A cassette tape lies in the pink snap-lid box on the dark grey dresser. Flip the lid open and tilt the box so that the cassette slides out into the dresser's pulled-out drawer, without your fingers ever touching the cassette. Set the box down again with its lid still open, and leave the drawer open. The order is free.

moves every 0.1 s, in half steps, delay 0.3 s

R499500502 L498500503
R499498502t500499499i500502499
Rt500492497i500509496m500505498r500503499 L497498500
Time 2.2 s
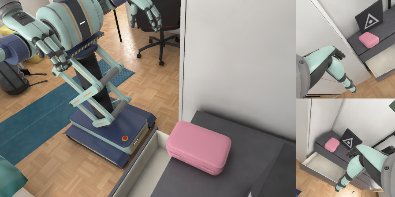C544 R424563368500600500586500449096t515488623i521606624m504606625r487607622e337565367 L486580443501600500415501552096t515512623i521394624m504394625r487393622e496547531

Rt498485492i500517490m500513492r500510495
Rt499481487i500521485m500518487r500513492
Rt500484488i500514489m500517487r500519485
Rt501491492i500509490m500512491
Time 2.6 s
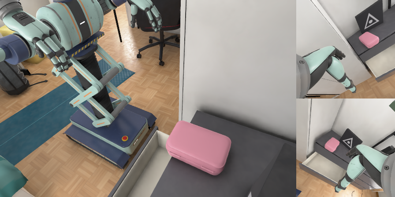C544 R424563368500600500586500449096t515483621i521609623m504609624r487609621e337565367 L486580443501600500415501552096t515512623i521394624m504394625r487393622e496547532

Rm500506495r500509492
Rt501498497
Rt500499498
R504506501500504497500 L493502502501504498500t500497501i500503501m500504500r500504500
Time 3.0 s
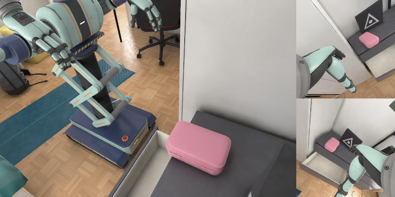C544 R424563368500600500586500449096t515465608i521628609m504629609r487629606e337565367 L486580443501600500415501552096t515512623i521394624m504394625r487393622e496547532

R520518498501512493500 L489506501503512492500t500493501i500507501m500507500r500507500
R538532494500522490500 L483514499506520489500t500490501i500510501m500510500r500510500
R553544494503530487500 L478518498508526486500t500490500i500510500m500510500r500510500
R562550493502532484500 L476522498510530485500t500490500i500509500m500511500r500510500
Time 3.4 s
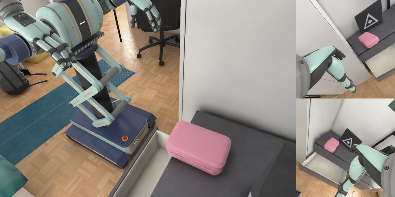C544 R426564368501600500585499447096t515463606i521630607m504630608r487630605e337565367 L486580443502600501416501554096t515510624i521396625m504396625r488396622e496547531

R563552491502534484500 L474522500511530483500t500490500i500510500m500511500r500510500
R560552492501534486500 L474522500512530484500t500489500i500510500m500511500r500511500
R563552491501534483500 L474522500511530483500t500489500i500510500m500510500r500511500
R563552491501534483500e562494493 L476524498511530483500t500499500i500500499m500501500r500506500
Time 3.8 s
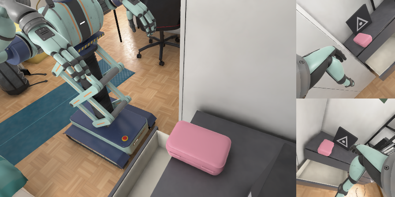C544 R438574366511599500571492430096t515464606i521630607m504630608r487630605e340566366 L482584442514599506429506570072t515497624i521410626m504410625r488409622e496548531

R565552493502534484500 L477524497511530483500t500488499i500506499m500503499r500505500
R563550491502534484500 L478524495512530482500t499500500i500502500m500502500r500501500
R563552491502534484500 L482522493512528479500t500498500i500505500m500505500r500502500e500506484
R560552492500534484500 L482522493512526479500t500493499i500504500m500502500e500504484
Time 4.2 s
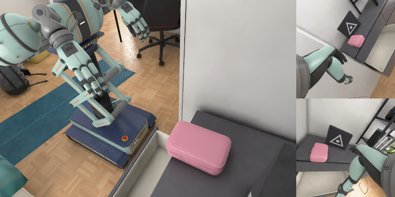C544 R452586364522598498549487414096t515464606i521630607m504630608r487630605e349566365 L478590442528596510447507584054t515488624i521418625m504419625r488420622e496548529

R562552493500534484500 L482524493511528480500t502478496i500511499m500505499e500508484
R563552494501534483500 L482526493512528482500t500499500i500501500m500501500
R565552493502534484500 L485524493513526480500t500508501i500497500
R563552491502534484500 L485524493512526479500i500495501
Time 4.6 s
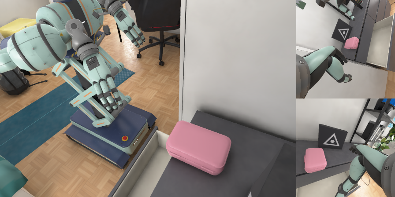C544 R467597362531595492525484404096t515464606i521630607m504630608r487630605e363566364 L475595441544589511466506594040t515479624i521425625m504423625r488423622e495548525

R563552491502536484500 L486524492513526477500
R563552494501534483500 L487524490513526477500
R563550494500534484500e601530534 L490524490513524477500
R565552493501534486500e600530541 L492526488513524477500
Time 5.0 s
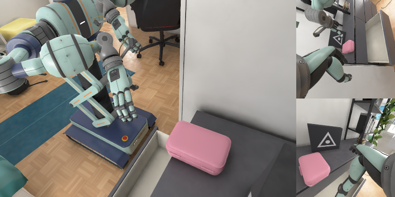C544 R481609359539591485498485401096t515464606i521630607m504630608r487630605e380569365 L473600439559580508486500599042t515482624i521424625m504424625r488423622e494548522

R565550493502534484500 L493526487514524476500
R562552493501534483500 L494526488513522474500
R565552493501534483500 L493526487513522474500
R553542494500528487500 L493522489511520480500
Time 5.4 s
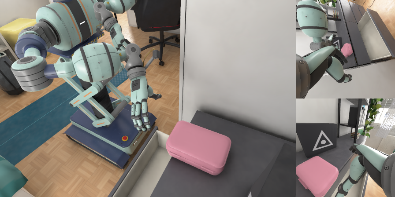C544 R496620357543587476471488405096t515464606i521630607m504630608r487630605e398575371 L473605436573568504504491600043t515482624i521424626m504424625r488423622e492548517

R540532498500522490500 L496516492510514485500
R520516501501512493500 L497508498505508491500
hold
hold
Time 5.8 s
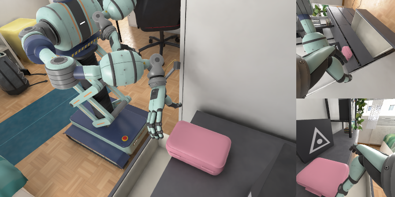C544 R509631355545583466449493414096t515464606i521630607m504630608r487630605e415583382 L472610433584554497516480597043t515482624i521424626m504424625r488423622e490548511

hold
hold
hold
hold
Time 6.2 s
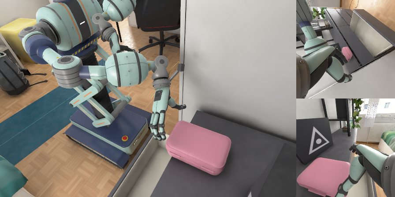C544 R511632355546582465446495416096t515464606i521630607m504630608r487630605e419585385 L472611433585552496518478596043t515482624i521424626m504424625r488423622e490548510

R495496503 L494498501
hold
L496498502
hold
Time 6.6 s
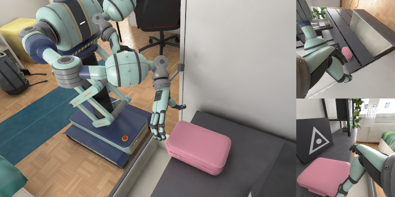C544 R511632355546582465446495416096t515464606i521630607m504630608r487630605e419585385 L472611433585552496518479596043t515482624i521424626m504424625r488423622e490548510

hold
R504522495
R512544492499502502500
R513554490e542534544
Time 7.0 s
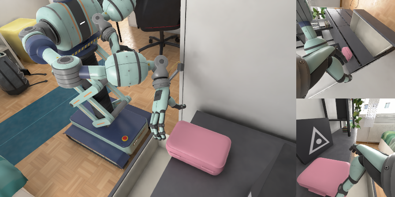C544 R511632355546582465446495416096t515464606i521630607m504630608r487630605e419585385 L472611433585552496518479596043t515482624i521424626m504424625r488423622e489548510

R513550490
R508536493
R502532497
R500524497
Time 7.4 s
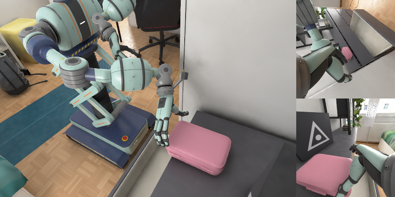C544 R514641353545582464445494417096t515464606i521630607m504630608r487630605e422589388 L472610433585552496518479596043t515482624i521424626m504424625r488423622e489548510

R500522497
R498524499
R500528497
hold
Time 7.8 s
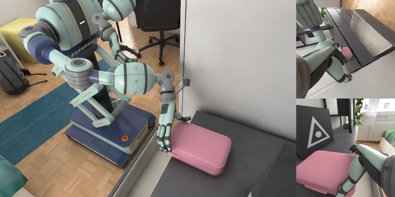C544 R515647352546582465446494416096t516463606i521630607m504630608r487630605e424593391 L472610433585552496518479596043t515482624i521424626m504424625r488423622e489548510

Rt496501501
Rt495501501
hold
Rt494501500
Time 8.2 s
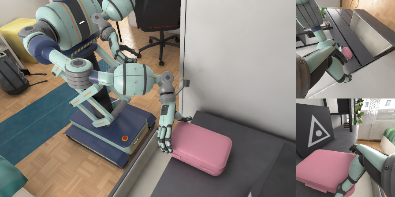C544 R516647352547582466446497416096t518463606i521630607m504630608r487630605e424594391 L472610433585552496518479596043t515482624i521424626m504424625r488423622e490548510

R497516500498502503500t493501500 L501500498
R496512502502502501500t492501500
R496510502500502500500
hold
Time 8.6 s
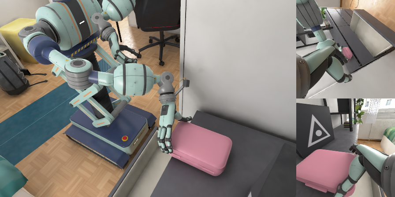C544 R516647352548582467446497416096t518463606i521630607m504630608r487630605e424594391 L472610433585552496518479596043t515482624i521424626m504424625r488423622e490548510

Rt494501501
hold
Ri502497503m500498503r498498503
Rt494501500r499498503
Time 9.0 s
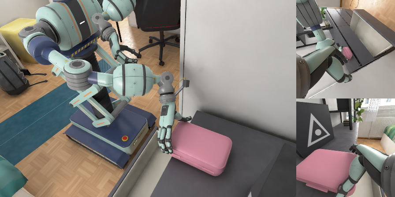C544 R516647352549582469446500416096t515463606i521630607m504630608r487630605e423593390 L472610433585552496518479596043t515482624i521424626m504424625r488423622e490548510

Ri502494504m500494504r498492505
Ri501492505m499493504r498492505
Ri504497503m497497503r495492504
Ri504497503m497497503r495492504
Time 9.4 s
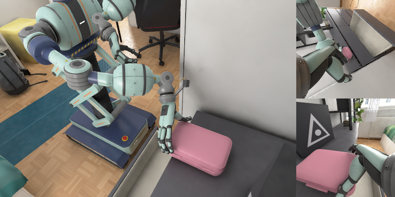C544 R516647352549582468446500416096t516464606i523627610m504629611r486628607e424593390 L472610433585552496518479596043t515482624i521424626m504424625r488423622e490548510

Ri503497503m498497503r496492504
Rm500497503r499493503
Ri500497502m500497503r500493503
Ri500497502m500497503r501493503
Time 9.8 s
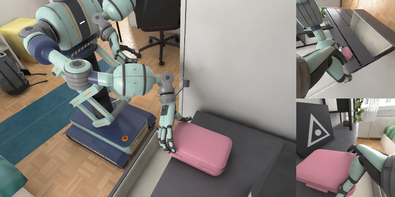C544 R516647352548582468445500416096t515464606i527621614m501623615r481617613e424593390 L472610433585552496518479596043t515482624i521424626m504424625r488423622e490548510

Ri500497502m500497503r501494503
Ri499496502m500497503r501494502
Ri499496502m500496503r501493502
Ri494497502m503497503r505497502
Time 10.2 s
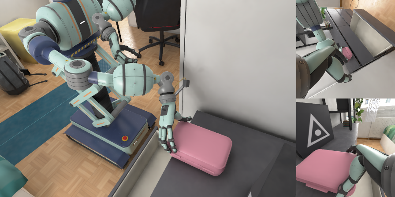C544 R516647351548582468445500416096t515464606i527617617m501620618r480609617e424593390 L472610433585552496518479596043t515482624i521424626m504424625r488423622e490548510

Ri495497502m503491503r506492502
Rm502492502
Ri499496502m500493501r502492501
Ri500496501m499494501
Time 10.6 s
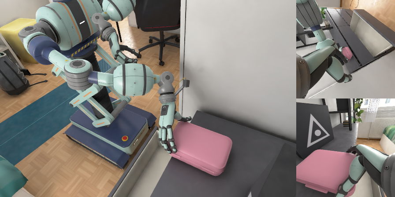C544 R516647351548582468445499416096t515464606i524616618m502619621r482608618e424593390 L472610433585552496518479596043t515482624i521424626m504424625r488423622e490548510

hold
Ri501497501m499495501
hold
hold
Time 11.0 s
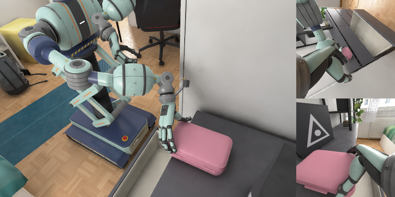C544 R516647351548582468445499416096t516463606i524615619m503618621r483607618e424593390 L472610433585552496518479596043t515482624i521424626m504424625r488423622e490548510

hold
R496510502498492503500 L501506496505504494500
R493510499498482503500 L500514490508510486500
R490510497499474502500 L501520486512516482500
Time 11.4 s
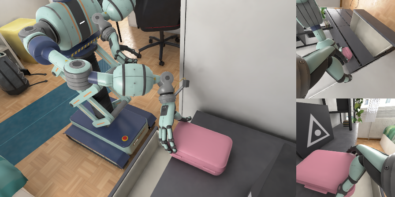C544 R516647351548582468445499416096t516463606i525615619m503618621r483607618e424593390 L472610433585552496518479596043t515482624i521424626m504424625r488423622e490548510

R487510494499470502500 L501524483514518476500e489506478
R488508493497468500500t496501501i498498501r501497501e475504477 L503526480516518474500e486504473
R491500493497466500500t502500501m501497501r502499500 L503526480516518474500
R491494493500466500500t499501501i497498501m501497501r503496501 L505524481514518473500
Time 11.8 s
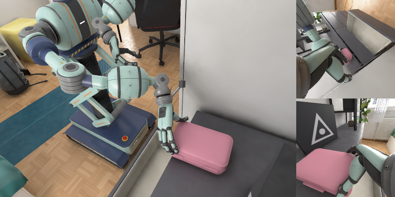C544 R515648351551582475457499410096t512464606i525614619m503615621r484603619e419593386 L473613431590543492523470593043t515482624i521424626m504424625r488423622e488548508

R491496493500468500500r503495501 L504526483515520471500
R492496491500468500500t498501500r502495501 L506526479517518472500e499528479
R495498493500474500500r502496500 L505520484513514480500e507534488
R497498498500486500500r502496500 L503512492506506489500
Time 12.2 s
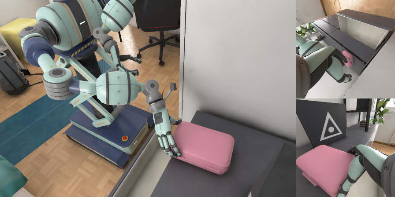C544 R514649349556582487480498402096t510464607i522612620m503611623r486599620e410592378 L475618426595525483527455585043t515482624i521424626m504424625r488423622e484548501

Rr502496500
Rr502496500 L498498503500500500500
Rr502496500
Rr502496500
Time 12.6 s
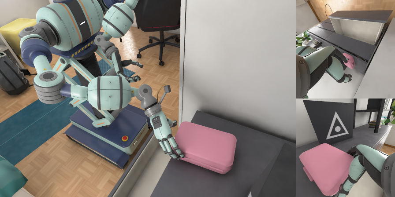C544 R513649348557582495495498400096t509465607i522611621m503611623r489594620e404592374 L476622422596515477527445579043t515482624i521424626m504424625r488423622e483552497

Rr502496500
R497498500500498500500r502495500 L500502500501502498500
R496500499500496500500r502495500 L501504496501504496500e513524503
R495500496500486500500r502496500 L504510488507506488500e515538497
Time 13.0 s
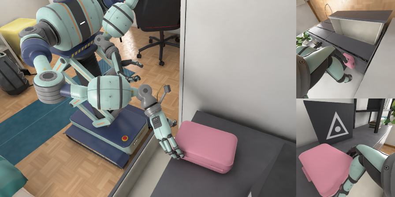C544 R513649348557582495495498400096t509465607i522611621m503611623r491589620e404592374 L476622423596515477527445579043t515482624i521424626m504424625r488423622e483552497

R498500493500474500500r501496500 L509520482515510478500e513546490
R499498492501470498500r501496499 L513524477517514472500e510546487
R497498490500468500500r501496499 L516526477517514472500e509546489
R499498494500468500500r501496500 L516526477518514471500e509548489
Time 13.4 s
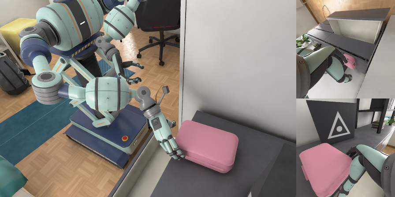C544 R513649348557582500503498400096t509465607i522611621m503611623r493584620e402592373 L477623421596510474526440576043t515482624i521424626m504424625r488423622e484555497

R499498494500468500500r501496500 L516526477518514471500e507548491
R501498496500466500500r500496500 L516524474518514471500e508544493
R501500496502466501500r500497499 L517524475520514472500e507542495
R502498497502468501500 L520524475520514472500e503546492
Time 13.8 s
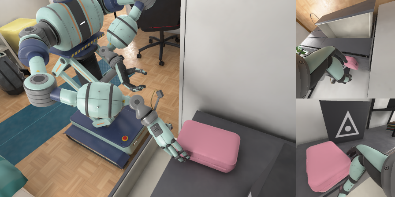C544 R514649346556582513526498403096t509465607i522611621m503611623r494578619e397591371 L481628415593494465519426564043t515482624i521424626m504424625r488423622e484563493

R504498498500468500500 L521524473520512472500e505544497
R506496499500468500500r500499500 L522524472518512474500e501542493
R506496499500468500500 L522522472518512474500e502540497
R505494504498472499500 L522522472520510472500e499542494
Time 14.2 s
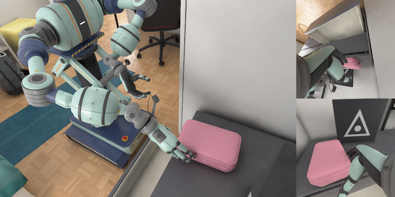C544 R515649345551582527548499412096t509465607i522611621m503611623r494575618e397590370 L485633408586481454508415551043t515482624i521424626m504424625r488423622e485571491

R501498506498480499500i499499501 L524524473520510472500e498548493
R498496506500488500500i498498501 L525524469520512472500e498546493
R497498508500494500500i498498501 L525528469521512473500e495550496
R495496509i498498501 L521526473519508477500e495550496
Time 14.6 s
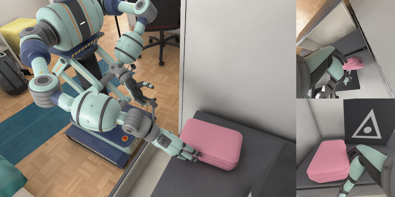C544 R517648344545582537566498425096t509465607i521611621m503611623r494574619e400594372 L490638401577471444494408538043t515482624i521424626m504424625r488423622e484579489

Ri498498501 L516522480514506483500e492538494
R493494505i498498501 L509510489507504491500e494522495
L501504498e497516498
Ri499499500 Le498510499
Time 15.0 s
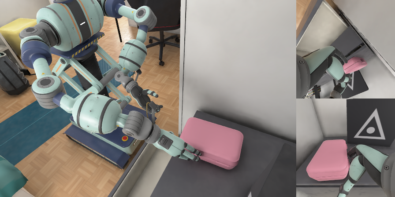C544 R517649344543581539569498427096t509465607i518610622m503611623r494574619e401596373 L495644394567466434479406526043t515482624i521424626m504424625r488423622e483588488

L499498502500500500500
Rt501500501i500502499m500503499r500504501
R493486505t506504505i504516490m501512492r496549492
R493472502t504501501i504518488m501513490r496547491
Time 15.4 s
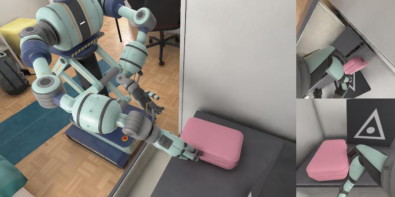C544 R517649344543581539569498427096t509465607i517608622m503611623r494574619e401596373 L496645393565466433476406525043t515482624i521424626m504424625r488423622e483589488

R493458502497500500500t504498498i503515489m501514489r494535489
R497448508493500502500t501497496i501509493m500510492r496513493
R503458518482500506500r497510493
R513482531474500510500t500499499
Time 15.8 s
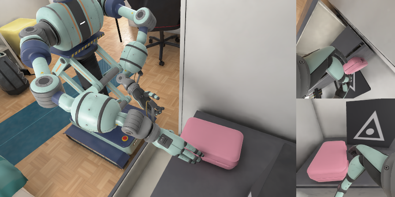C544 R517646343543582539569498427096t514467609i520623612m504623614r491618612e401595372 L496645393565466433476406525043t515482624i521424626m504424625r488423622e483589488

R520500542468500511500r500504497
R522508543467500512500e553482532
R522508543467500512500e560484537
R522508543466498511500e560492540
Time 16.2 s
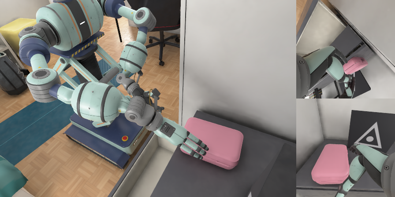C544 R520640347539588527569492428096t515464606i521630607m504631608r487630604e401588372 L496645393565466433476406525043t515482624i521424626m504424625r488423622e483589488

R522508543466498511500
R520510539467500512500
R523514542468500511500
R526524541471500510500
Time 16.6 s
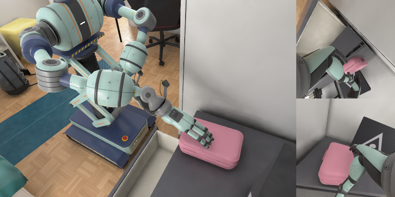C544 R525643354531595504571480432096t515464606i521630607m504631608r488631604e409582377 L496645393565466433476406525043t515482624i521424626m504424625r488423622e483589488

R521528535478498508500
R511526522
R501522508
R495518503
